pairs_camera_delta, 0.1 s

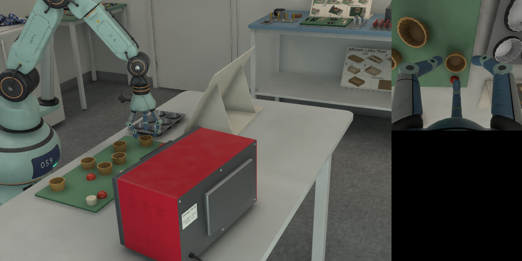R -182 3 1806, 5 92 40, 83 -26 49, 63, tips 0 -40 147, 35 20 146, -34 19 146. Base. Camera 1520, -5 -92 -40

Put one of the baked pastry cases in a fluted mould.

position x=-1 y=+1 z=-2 rotation rx=-0.3 ry=+0.0 rz=+0.1 grip=+1 thumb thumb_x=+0 thumb_y=-1 thumb_z=+0 index index_x=+0 index_y=+0 index_z=+0 middle middle_x=+1 middle_y=+0 middle_z=+0 | base forward=+0 left=+0 turn_left=+0.0
